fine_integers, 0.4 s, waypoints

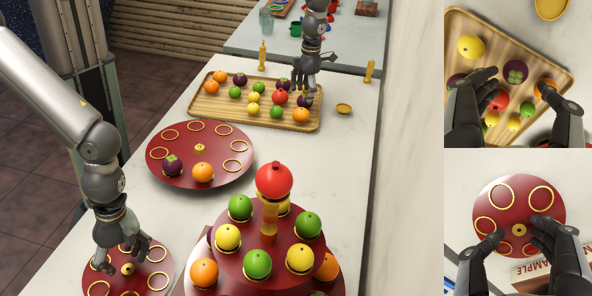R 604 -331 846, 0 0 -100, -5 100 0, 43, tips 0 -32 145, 23 29 146, 0 29 146, -23 29 146. L 497 472 869, 1 -1 -100, 82 -57 1, 67, tips 0 43 145, 23 -42 147, 0 -42 147, -23 -42 146. Base. Camera 1129 -557 1585, -55 55 -63, 71 70 0
60363,-33139,84602,828,-31365,11,4328,0,-3190,14476,2303,2908,14645,0,2908,14645,-2303,2908,14645,49656,47225,86862,27738,14523,13,6748,0,4346,14474,2303,-4169,14677,0,-4172,14653,-2303,-4156,14624,0,0,0

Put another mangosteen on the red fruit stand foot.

60375,-33202,84569,827,-31365,3,4317,0,-3144,14469,2303,2883,14682,0,2884,14682,-2303,2884,14682,49782,47241,82949,27857,14302,-47,6301,0,3996,14474,2303,-3819,14677,0,-3822,14653,-2303,-3806,14624,-36,16,2
